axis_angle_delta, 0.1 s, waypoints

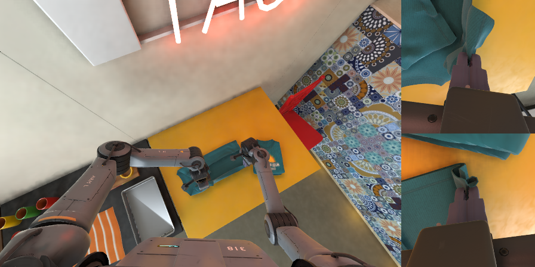R 330 -274 843, -32 -17 -93, -82 -44 36, 4. L 200 -13 898, -28 -12 -95, -88 -37 31, 4. Base. Camera 212 2 1767, 31 1 -95, 3 -100 0

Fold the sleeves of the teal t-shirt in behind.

right position: 0.3 0.1 0.0; rotation: -0.49 0.87 -0.04 1.1; gripper: 0.3
left position: 0.9 0.5 -0.2; rotation: -0.14 0.46 -0.88 2.4; gripper: 0.3
base: -0.1 0.0 0.0
